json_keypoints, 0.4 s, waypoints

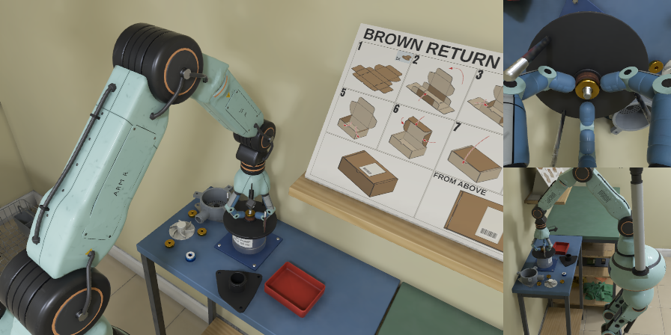R 478 -8 115, 0 0 -100, -7 100 0, 32, tips 0 -23 133, 21 12 133, -21 12 133. Base. Camera -158 -442 834, 66 46 -59, 59 -81 4
{"arm": {"points": [478.8, -8.2, 235.0, 480.2, -33.6, 115.0, 476.7, 17.8, 115.1], "thumb": [0.0, -22.8, 132.9], "index": [20.8, 12.2, 133.1], "middle": [-21.1, 12.2, 132.7]}, "base": [0.0, 0.0, 0.000]}

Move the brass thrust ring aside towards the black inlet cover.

{"arm": {"points": [478.8, -8.2, 235.6, 479.7, -26.7, 115.6, 477.1, 10.8, 115.6], "thumb": [0.0, -17.9, 132.9], "index": [12.5, 7.3, 133.1], "middle": [-14.1, 7.7, 132.7]}}
